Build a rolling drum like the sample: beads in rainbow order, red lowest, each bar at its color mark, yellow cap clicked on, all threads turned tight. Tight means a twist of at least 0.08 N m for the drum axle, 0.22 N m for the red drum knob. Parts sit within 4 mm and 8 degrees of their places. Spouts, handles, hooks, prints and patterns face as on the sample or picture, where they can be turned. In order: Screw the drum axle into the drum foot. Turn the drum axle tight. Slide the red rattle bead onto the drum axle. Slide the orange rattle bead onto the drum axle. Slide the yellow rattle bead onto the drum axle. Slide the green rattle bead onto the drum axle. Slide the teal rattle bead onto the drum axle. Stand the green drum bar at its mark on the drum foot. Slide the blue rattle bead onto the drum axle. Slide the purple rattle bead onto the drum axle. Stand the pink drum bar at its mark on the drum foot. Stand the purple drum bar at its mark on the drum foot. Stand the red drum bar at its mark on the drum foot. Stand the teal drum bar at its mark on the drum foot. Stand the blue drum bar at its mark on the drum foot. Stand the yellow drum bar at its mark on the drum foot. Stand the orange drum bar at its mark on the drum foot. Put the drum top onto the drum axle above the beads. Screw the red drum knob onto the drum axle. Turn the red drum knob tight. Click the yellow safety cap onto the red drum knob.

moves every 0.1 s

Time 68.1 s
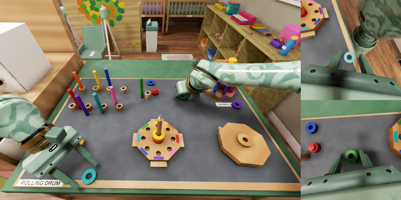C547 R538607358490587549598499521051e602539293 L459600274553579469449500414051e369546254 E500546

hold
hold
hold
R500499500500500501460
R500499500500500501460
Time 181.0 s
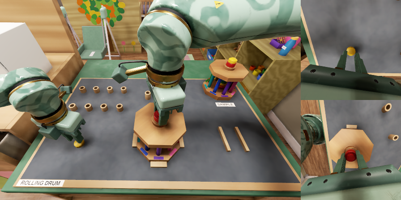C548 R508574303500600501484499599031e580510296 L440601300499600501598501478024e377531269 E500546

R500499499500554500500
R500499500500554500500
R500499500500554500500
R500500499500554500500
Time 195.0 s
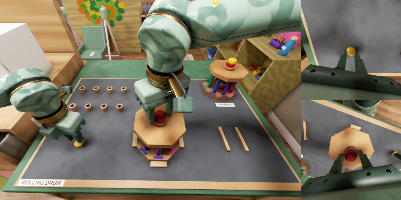C547 R508575303500600501413500450047e579507295 L440601301499600501598501478024e377531269 E500546

R500499499500500500460
R500500499500500500465
hold
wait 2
R500500499500509500500
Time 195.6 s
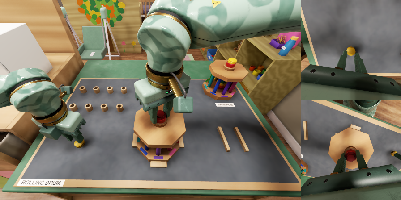C547 R508575303500600501412500452031e579507295 L440602301499600501598501478024e377531269 E500546

R500500499500523500500
R500500499500536500500
R500500499500547500500
R500500499500553500500
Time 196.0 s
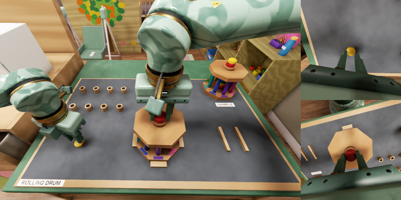C548 R508575303500600501400500499031e579507295 L440602301499600501598501478024e377531269 E500546

R500500499500554500500
R500500499500553500500
R500500500500554500500
R500500500500554500500
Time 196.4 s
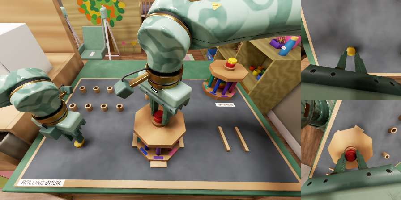C547 R508575303500600501439499580031e580509296 L440601301499600501598501478024e377531269 E500546

R500500499500554500500
R500500499500554500500
R499500499500554500500
R499500500500554500500
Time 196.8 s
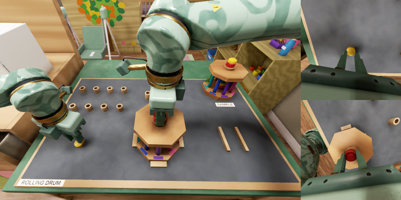C547 R508575303500600501517499599031e580511297 L440601301499600501598501478024e377531269 E500546

R500500500500554500500
R500500500500554501500
R500500500500554501500
R499500500500554500500
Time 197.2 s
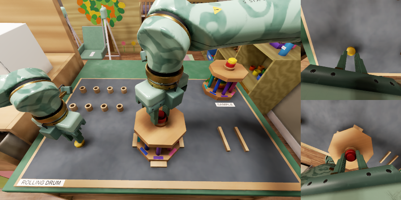C547 R508575303500600501584499555031e580513298 L440601301499600501598501478024e377531269 E500546

R499500500500554500500e501502501
R500500500500555500500
R500500500500555500500
R500500500500551500500
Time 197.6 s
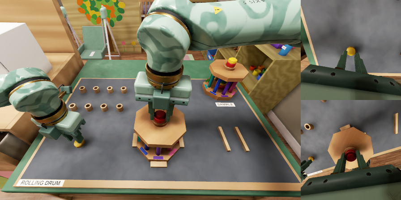C547 R508574303500600500597500478031e580515298 L440601300499600501598501478024e377531269 E500546

R500500500500544500500
R499500500500531500500
R499500500500515500500
hold
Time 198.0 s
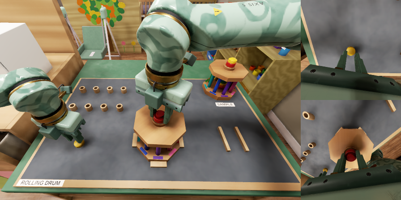C547 R508574303500600500584500446031e580516299 L440601300499600501598501478024e377531269 E500546

hold
L500500499500500500522
hold
R500500500500502500500
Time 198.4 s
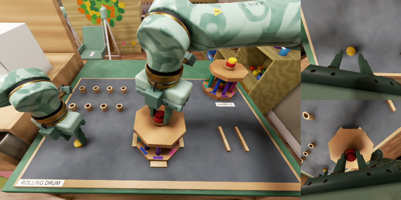C547 R508574303500600500584500446031e580516299 L440601300499600501598501478046e377531269 E500546

hold
L500501500
L500508500
L500515499
L500516499
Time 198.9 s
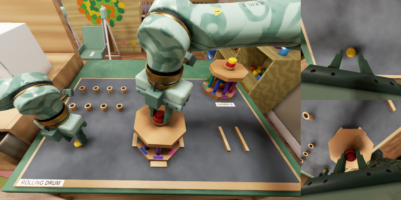C547 R508574303500600500584500445031e580516298 L440605300499600501598501478046e377532270 E500546

L500512499
L500506499
hold
L500500500
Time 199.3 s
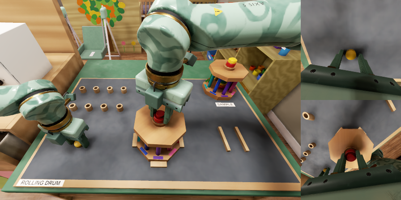C547 R508574303500600501584500445031e580516299 L440608300499600501598501478046e377534270 E500546

hold
R499500500500502500521 L500500500500500500460
L500499499500500500460
L500499499500500500470
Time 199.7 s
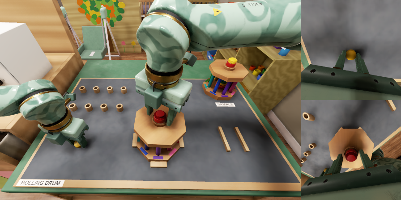C547 R508574303500600501583500444052e580516298 L440608300499600501598501478030e377534270 E500546

hold
hold
L500500500
R501498499 L500499500
R501491499 L502491500
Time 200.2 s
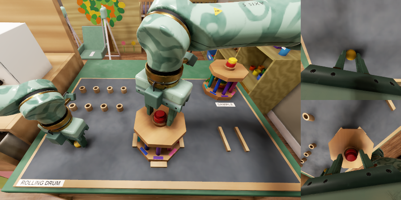C548 R508574303500600500583500444052e580516298 L440608300499600501598501478030e377534270 E500546

R502483500 L506481500
R513479502 L518473500
R527479504501500499500 L531469500e520481522
R540485507 L540468501e529478528
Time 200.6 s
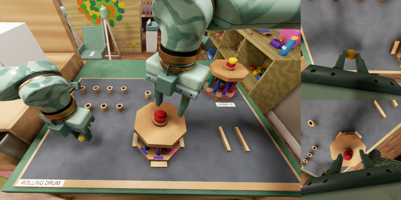C547 R516565304501600502583500444052e586511295 L450595300499600502598501478030e382528275 E500546

R548492509501500499500 L542468501
R550497509502500499500 L543468501
R550499508502500498500 L544468501
R549500508502500498500 L544469501
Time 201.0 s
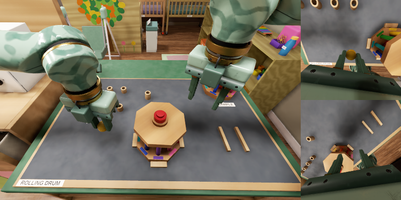C547 R538564308502600504583501444052e604511286 L470581302499600502598501478030e397519287 E500546

R546500509 L544469501
R543501508501500498500 L544469501
R538502506501500498500 L544470501
R527505505 L543472501
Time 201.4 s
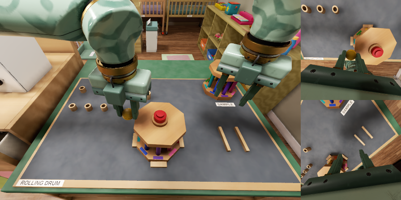C547 R556565312503600505583500444052e617514276 L489568302499600502598501479030e416511294 E500546

R516506503501500499500 L543475501
R507504501 L541484501
L537493501
L524505501
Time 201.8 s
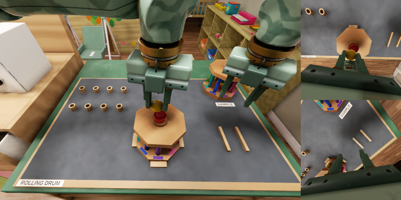C547 R559566312504600506583500444052e620515273 L506562303499600502598502479030e434507296 E500546

L510513500
L501511500
hold
hold
hold
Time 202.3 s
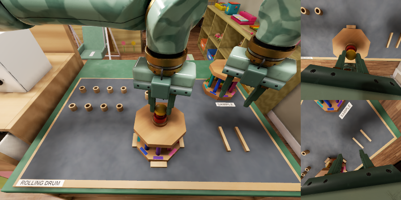C547 R559566312504600506583500444052e620515273 L508566303499600502598501479030e436509297 E500546

L500504500501500500500
L500509500
L500510499
L499507499
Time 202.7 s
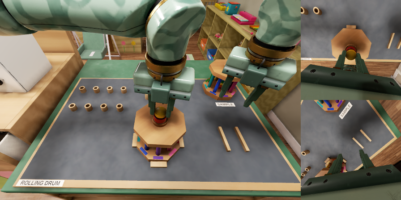C547 R559566312504600506583500444052e620515273 L508569303499600503598501479030e436511298 E500546

L499503500
hold
hold
L500503500
L500505500
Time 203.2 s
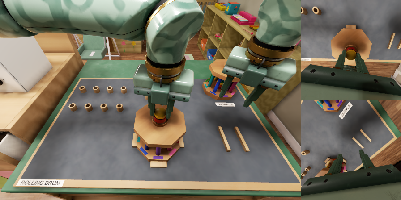C547 R559566313504600506583500444052e620515274 L508570303499600503598501479030e436511298 E500546

L500506500
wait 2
L500501499500500500500
L500499499
L500498499
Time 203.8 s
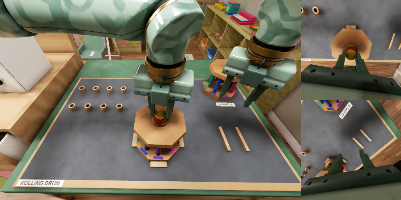C548 R559566312504600506583500444052e620515273 L508570303499600503598501479030e436511298 E500546

hold
hold
L500498499500500500540
hold
hold
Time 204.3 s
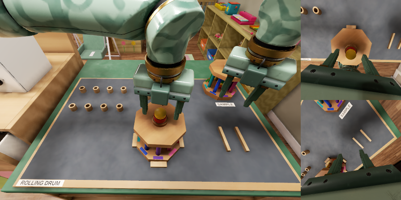C547 R559566312504600506583500444052e620515273 L508569303499600503598501479070e436511298 E500546

hold
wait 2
L500498500
L499490500
L496482499
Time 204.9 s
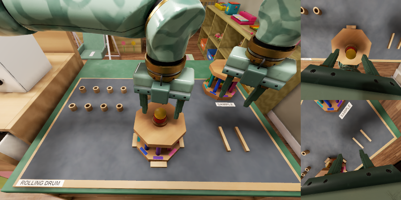C548 R559566312504600506583500444052e620515273 L507568303499600503598501479070e436510298 E500546

L482477499
L466476500
L455477500
L451480500
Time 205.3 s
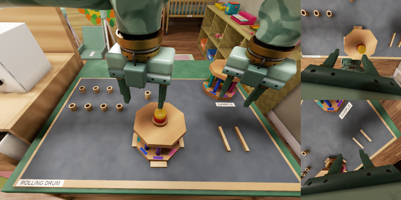C548 R559566312504600506583500444052e620515273 L495558303500600503598501479070e423505293 E500546

L453484499
L458489499
L469497500
L482504500
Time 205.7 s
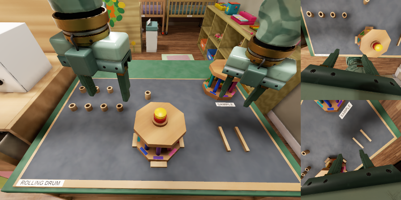C547 R559566312504600506583500444052e620515273 L477553303500600503598500479070e407504286 E500546

L493505500
L498502499
hold
hold
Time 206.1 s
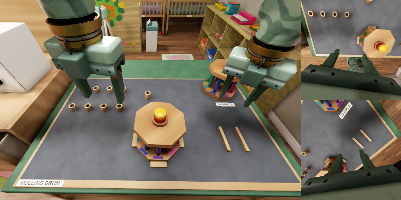C547 R559566312504600506583500444052e620515273 L475554303500600503598501479070e405505285 E500546

hold
hold
hold
hold
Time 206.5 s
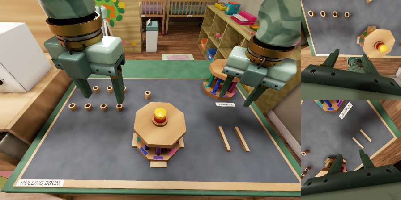C547 R559566312504600506583500444052e620515273 L475554303500600503598501479070e405504285 E500546

hold
hold
hold
hold
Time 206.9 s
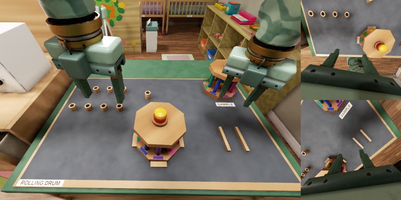C547 R559566312504600506583500444052e620515273 L475554303500600503598501479070e405504285 E500546

done
